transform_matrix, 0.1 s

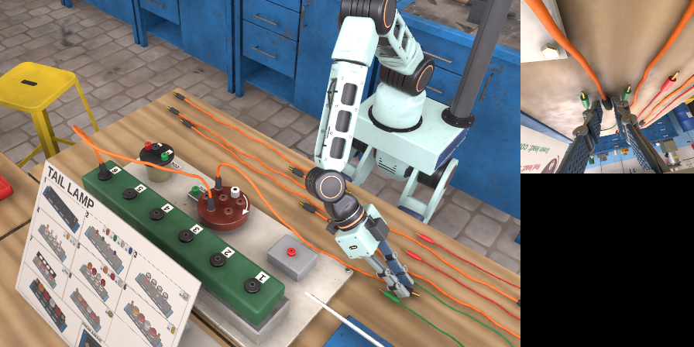R 469 278 23, -16 69 -71, -97 -23 0, 21. Base. Camera 1143 438 905, -57 -47 -68, -65 76 2
matrix: 0.160 -0.974 -0.158 0.469 -0.689 -0.225 0.689 0.278 -0.707 -0.001 -0.707 0.023; gripper: 0.021
base: 0.000 0.000 0.000

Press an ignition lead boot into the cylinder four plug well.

gripper: 0.011
